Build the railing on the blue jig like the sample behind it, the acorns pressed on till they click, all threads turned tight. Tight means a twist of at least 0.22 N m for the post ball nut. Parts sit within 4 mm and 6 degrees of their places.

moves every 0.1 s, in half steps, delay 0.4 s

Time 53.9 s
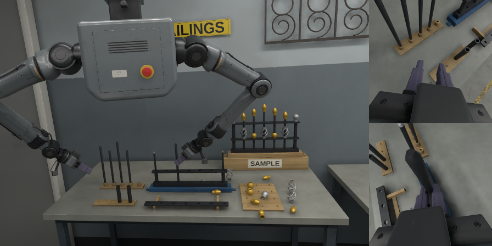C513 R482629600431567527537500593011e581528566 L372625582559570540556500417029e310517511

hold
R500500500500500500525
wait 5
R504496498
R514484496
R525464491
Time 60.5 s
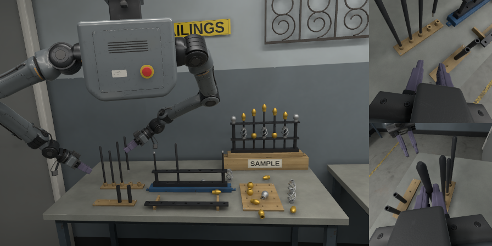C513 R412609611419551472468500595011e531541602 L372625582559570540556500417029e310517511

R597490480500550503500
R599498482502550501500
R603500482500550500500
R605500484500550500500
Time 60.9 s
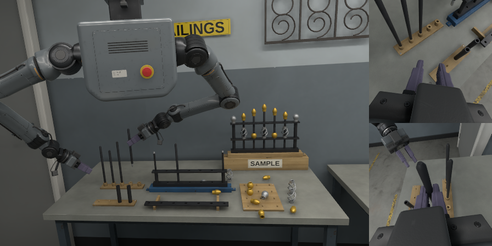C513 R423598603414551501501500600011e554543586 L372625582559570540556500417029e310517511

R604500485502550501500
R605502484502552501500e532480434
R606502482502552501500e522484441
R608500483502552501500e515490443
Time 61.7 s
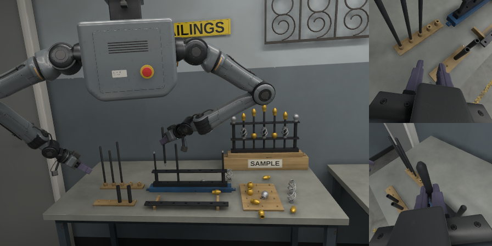C513 R469597595439550561571500571011e581533551 L372625582559570540556500417029e310517511

R609500482503552500500e496502438
R611500483502550501500e496492425
R603500490502546501500e498488435
R590500503501536498500e500486454
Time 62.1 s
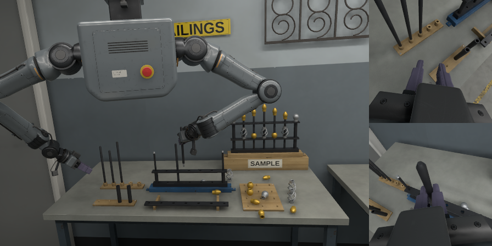C513 R493597591467551580592500538011e583532540 L372625582559570540556500417029e310517511

R565502524501526498500e499490469
R536504544502516501500e495500481
R514508547502508501500e491508485
R505516529e490510487
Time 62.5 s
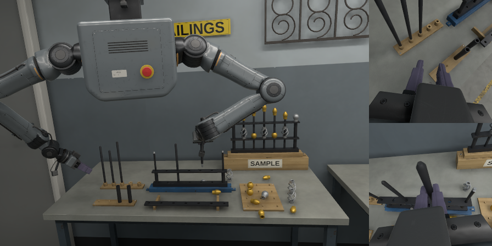C513 R518597587498551586600500502011e583529527 L372625582559570540556500417029e310517511

R501516511e493508489
hold
hold
hold
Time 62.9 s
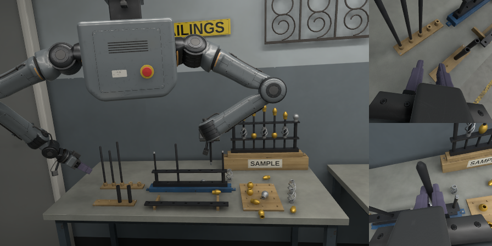C513 R527598595510550586599500488011e583529522 L372625582559570540556500417029e310517511

hold
R498510499
R498520499e488510486
R498526499e486510476
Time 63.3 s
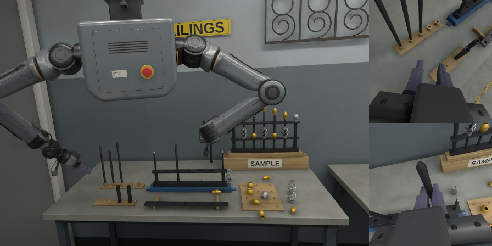C513 R528600596510550586599500488011e582530520 L372625582559570540556500417029e310517511

R501530498
R501530498
R502530501
R500530500
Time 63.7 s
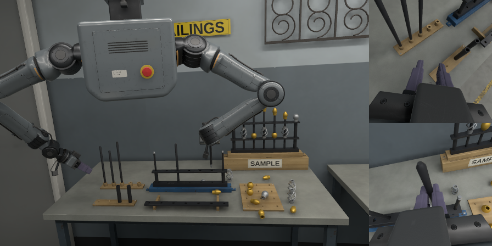C513 R527603596510550586599500488011e581531519 L372625582559570540556500417029e310517511

R500532500
R500540500
R500546500
R500542500
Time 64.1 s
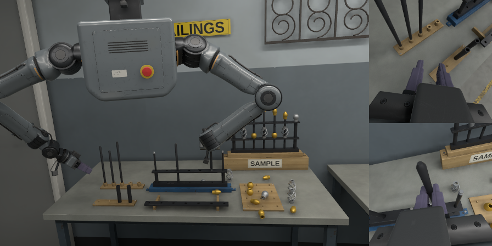C513 R528610596510550586599500488011e578534517 L372625582559570540556500417029e310517511

R498536499
R500528500
R500526500
R501524498
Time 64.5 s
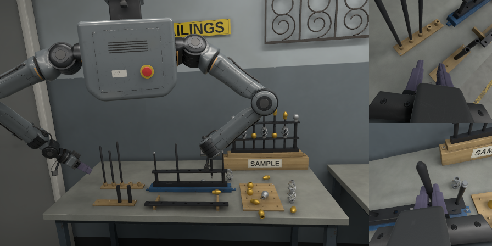C513 R527619596510550586599500488011e574538516 L372625582559570540556500417029e310517511

R500518500
R500510500
hold
hold
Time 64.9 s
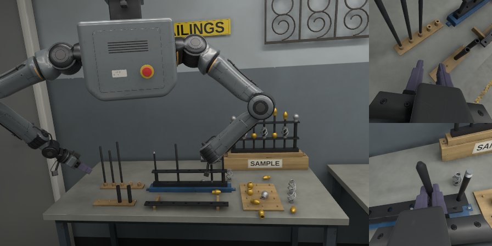C513 R527626596510550586599500488011e571541515 L372625582559570540556500417029e310517511

R500500500500500500511 L500500500500500500507
hold
hold
hold
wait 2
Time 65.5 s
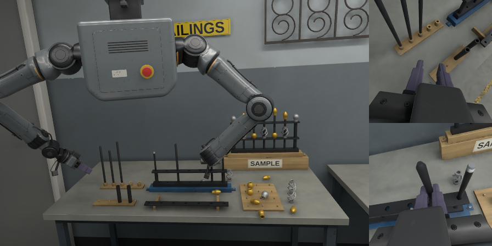C513 R528628596510550586599500488011e570543515 L372625582559570540556500417029e310517511

R500498497 L502500501
R499490489 L505498509501496498500
R497482478 L509496517501492498500
R494476462498500499500 L514496524503486500500
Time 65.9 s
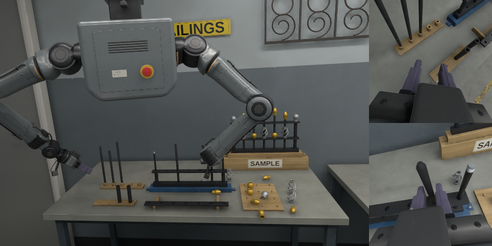C513 R528628596510550586599500488022e570543515 L372625582559570540556500417036e310517511

R491474447494500501500 L515496530506480499500
R488486434484500500500 L516496531507478498500
R484500426475500503500e514474488 L517494534505476497500
R482508429473500504500e512480492 L515494535507474495500
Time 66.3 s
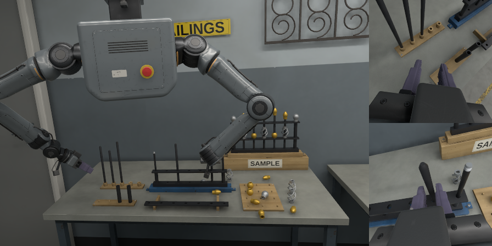C513 R527626594510550586599500488022e571541514 L373625584558569542559500419036e310518510

R484512439478500503500e507486491 L515494535508474496500
R488512454483500502500 L518496532509476495500
R492508471492500501500 L517494534509476495500
R497504488497500500500 L515494535509476492500
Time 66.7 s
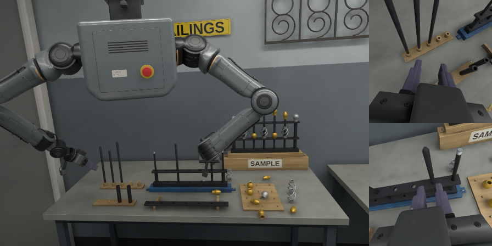C513 R525622582510557581599500488022e574536510 L376624590552567552569502428036e313523508

L517494534510478490500
R500500500 L515496532512478492500
L515498532511480493500
L517502534508486493500
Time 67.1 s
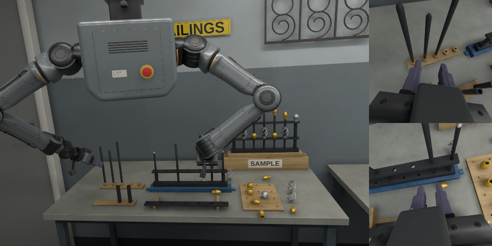C513 R522625569508569572599500488022e574534508 L380623598542561567583503444036e318530505

L518506535507490495500
L515512530
L511514519
L503508510
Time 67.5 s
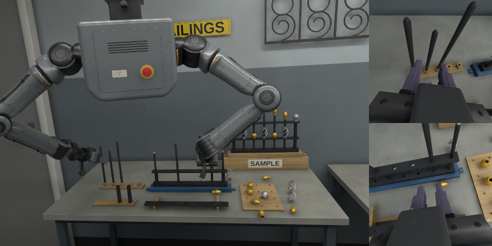C513 R522625569508570571599500488022e574534508 L383622605535554577590501457036e325539502

L500502503
hold
hold
L503510510
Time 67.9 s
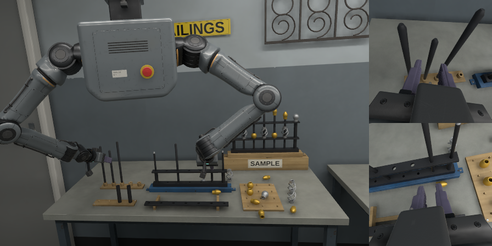C513 R522625569508570571599500488022e574534508 L387624612532550581593500463036e331546503

L507520521
L512526527
L513528528
L510524523
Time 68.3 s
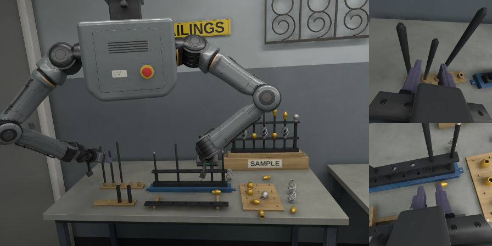C513 R522625569508570571599500488022e574534508 L387624613532550581593500463036e331546504

L505516517
L501508508
hold
hold
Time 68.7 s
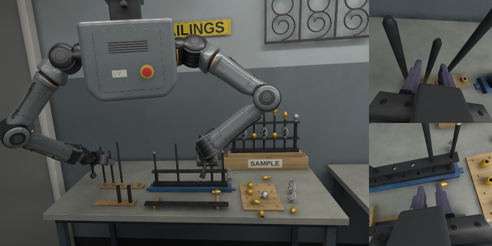C513 R522625569508570571599500488022e574534508 L389630618532550581593500463036e335552508

L500500500500500500464
hold
hold
hold
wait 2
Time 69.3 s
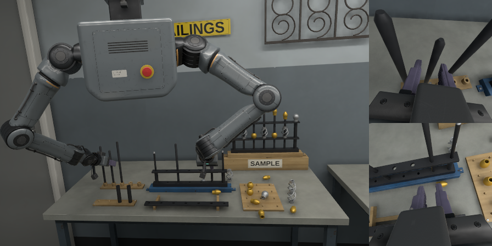C513 R522625569508570571599500488022e574534508 L390632620532550581593500463036e337554509

hold
hold
L500498500
L500486500
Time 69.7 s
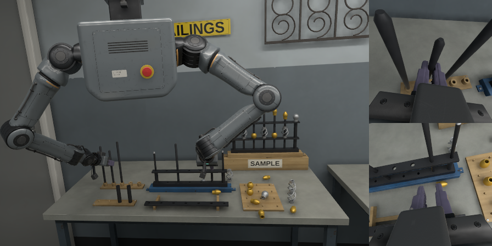C513 R522625569508570571599500488022e574534508 L390632620532550581593500463011e337554509

L500468500
L499452502
L498440499
L499434489
L499438479500502500500
L504458460
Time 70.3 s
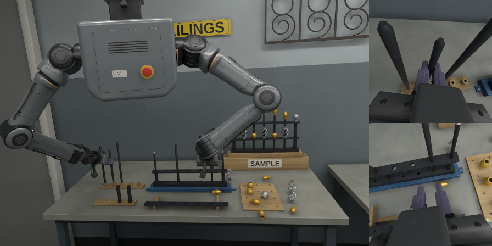C513 R522625569508570571599500488022e574534508 L390629620532550581593500463011e336552509

L515478446501504498500e480468477
L550484443501508498500
L588482450500510500500
L615478461500510500500
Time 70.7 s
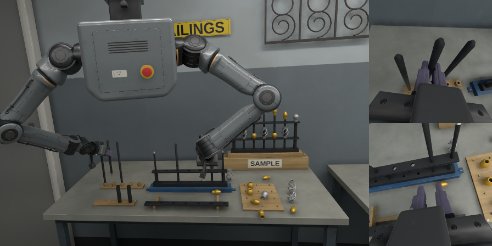C513 R522625569508570571599500488022e574534508 L389615617532550580593500462011e329545506

L624474466501510498500
L626474470501510498500
L626474473500512500500
L628474474500512500500
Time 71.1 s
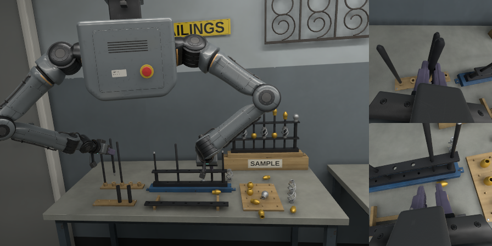C513 R521625569508570571599500488022e574534508 L397611607536550579591500459011e329543501

L625474474500512500500
L625474474501512498500
L623474480501510498500e587542503
L609478495500510500500e583536515
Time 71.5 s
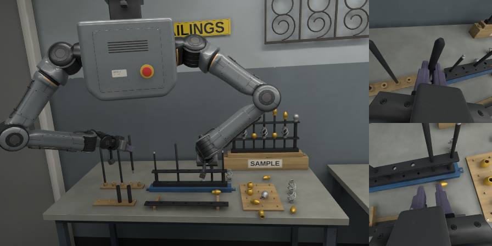C513 R522625569508570571599500488022e574534508 L428605599543550575587500451011e342553497

L590482513500508500500e571530523
L554490535
L524500547500504500500
L505510539
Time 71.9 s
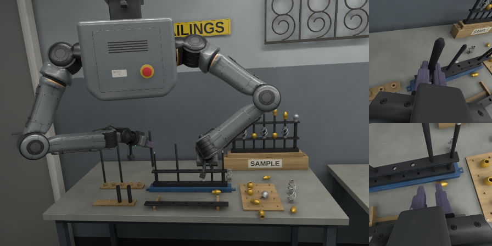C513 R522625569508570571599500488022e574534508 L455600594549549572583500444011e361563496

L499518520
L501514506
hold
hold
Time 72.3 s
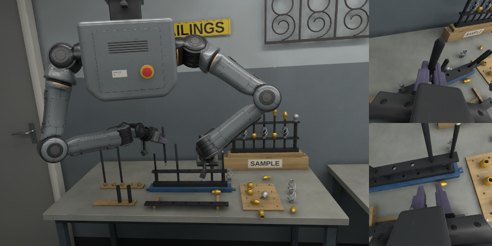C513 R522625569509570571599500488022e574534508 L469598600552550570580500440011e372568503

hold
L500508500
L500520503
L500526503
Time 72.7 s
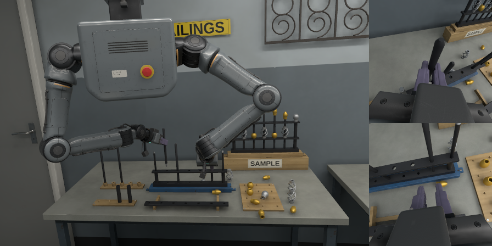C513 R522625569508570571599500488022e574534508 L469600603552550569580500440011e373569506

L500528503
L502530501
L500530500
L500530500
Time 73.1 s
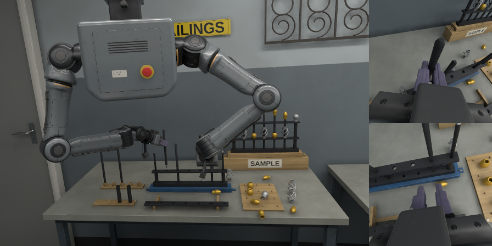C513 R522625569508570571599500488022e574534508 L469602603552550569580500440011e373569506

L500532500
L500540500
L498562499
L502548501
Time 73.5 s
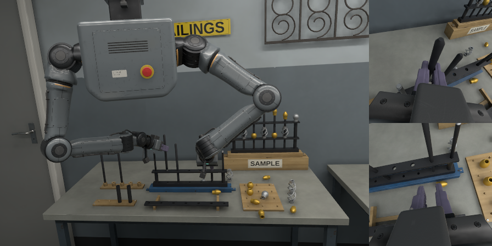C513 R522625569508570571599500488022e574534508 L469610603552550569580500440011e373569507

L499534502
L499528502
L500526500
L500522500
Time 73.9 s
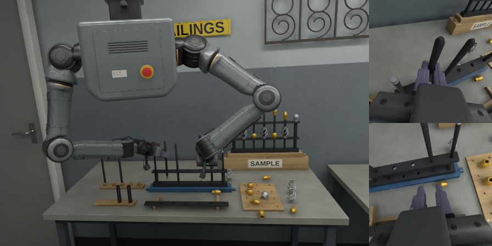C513 R522625569508570571599500488022e574534508 L469619603552549569580500440011e374570508

L500518500
L500510500
L499504502
hold
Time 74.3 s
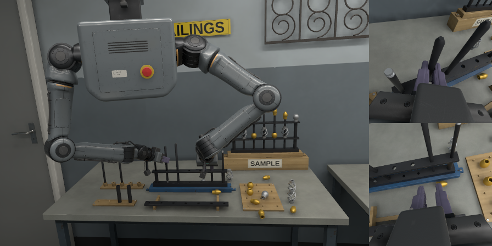C513 R522625569508570571599500488022e574534508 L469626603552550569580500440011e376570509

hold
hold
hold
R500500500500500500514 L500500500500498500511
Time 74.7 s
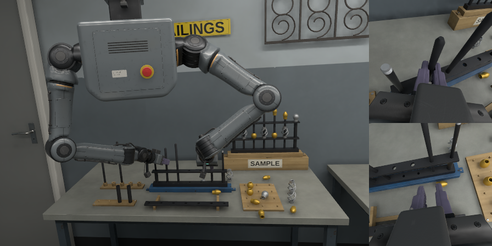C513 R522625569508570571599500488022e574534508 L469628603552550569580500440011e376570509

hold
hold
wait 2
L500500500
R498490496 L497494495
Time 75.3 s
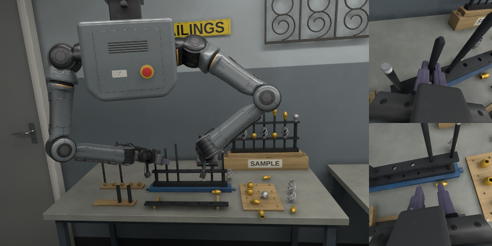C513 R522625569508570571599500488035e574534508 L469628603552549570580500440011e377570509

R497474488 L488484486
R487452477496492499500 L476476473
R474426469490482497500 L460472463
R455418477485474496500 L436476462499500502500
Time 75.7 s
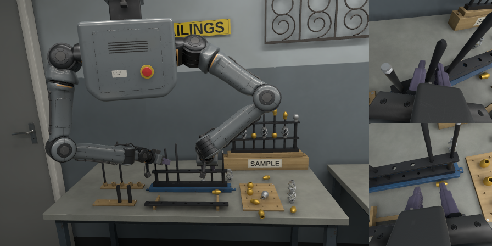C513 R522625569508570571599500488036e574534508 L469628603552549570580500440022e377570509

R431430496481466498500 L410486459495500503500
R413450520481460498500 L390494459493500505500e402454473
R406472538483458499500 L386500460493500505500
R403488548484456500500 L385504462492500507500
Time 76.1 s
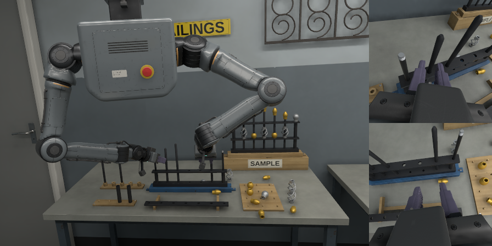C513 R519614564505572569600499495036e578528507 L464623598552550570580500440022e370568504

R404498554488456503500 L387508462492500507500
R411500552489458504500 L392508465493500505500
R420500546491462505500 L402506468493500505500
R427500544493466505500e512514604 L411504470493500505500
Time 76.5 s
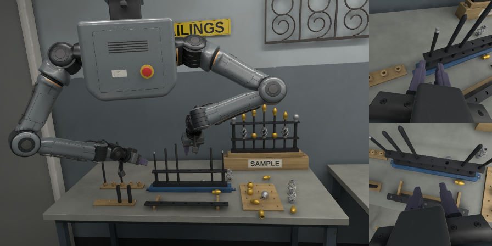C513 R499603568486582555596499527036e580528511 L438621588550555567580500440022e350558497

R432502541495468506500e507508620 L417506472493500505500
R433502539497468508500e497506620 L417506472495500503500
R433502539497466508500e481514610 L414506473495500503500
R424504541497462510500e460530596 L402506468493500505500
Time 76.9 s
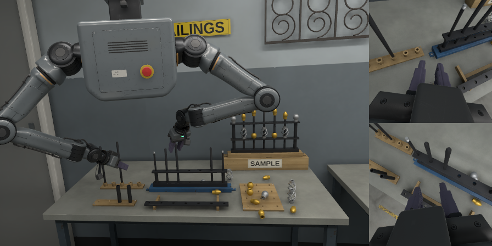C513 R482602578470585544585503552036e579536525 L418622581547561564580500440022e333544495

R415502550497460513500 L393506464492500507500
R409500553498458516500 L399506466493500505500
R408498555500458516500 L414504473495500503500
R408498555503458518500 L441502481
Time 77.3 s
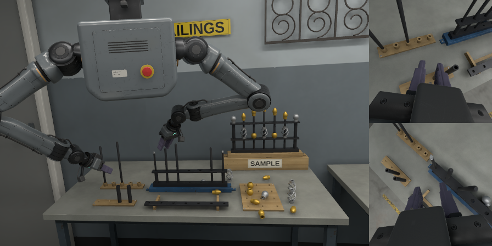C513 R464602588455584531566508574036e577539549 L397624574545565561580500440022e321531496

R406496553507460521500 L466502488
R409498553508462522500 L487502494
R412502553510462523500
R412510553513464526500
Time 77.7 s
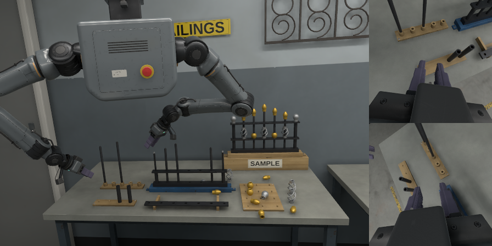C513 R444602600438577515539513591036e563548566 L376625567543570557580500440022e312515500

R419522548513468526500
R439542536513474523500
R460560522511480519500e449502526
R477580507507488513500e456504516
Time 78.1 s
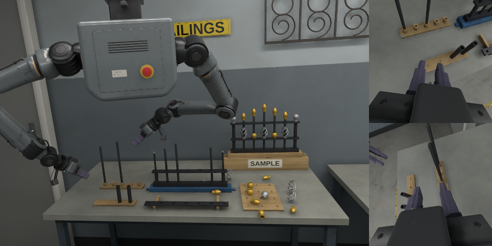C513 R424602611424565499508511599036e547553579 L373625566543570557580500440022e311512501

R483584502505492509500
R481562495
R480534497
R488514498
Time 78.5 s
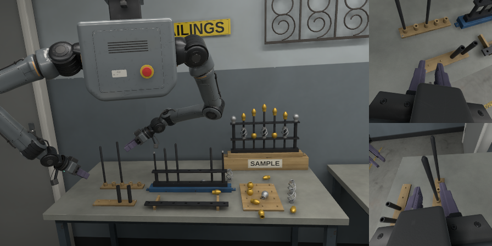C513 R412613618415552489488502599036e532555587 L373625566543570557580500440022e311513501

hold
hold
hold
R500502500
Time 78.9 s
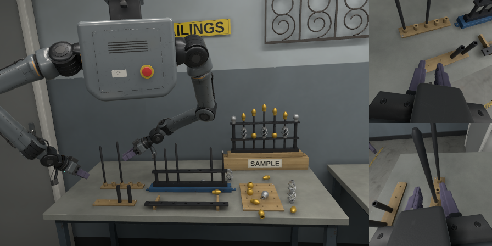C513 R408624618414550487485500599036e523556587 L373625566543570557580500440022e310512501

R490510500
R480518497
R470524496
R468528495
R474524497
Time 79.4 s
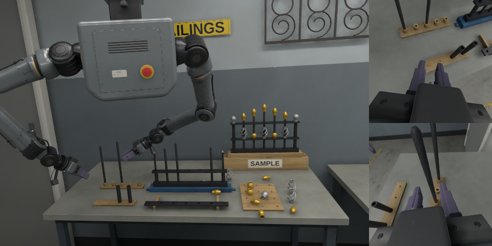C513 R408624618414550488486500599036e523557587 L373625566543570557580500440022e310512501

R483516499
R493508499
hold
hold
